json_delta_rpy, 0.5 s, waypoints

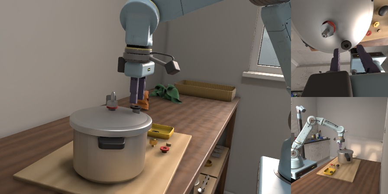R 492 303 199, 1 0 -100, 11 -99 0, 40. Camera 220 852 335, 40 -89 -21, -90 -42 8

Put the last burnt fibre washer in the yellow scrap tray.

{"arm": {"position": {"x": 0.5, "y": -3.5, "z": -17.2}, "rotation": {"roll": 0.1, "pitch": 0.0, "yaw": 0.1}}}
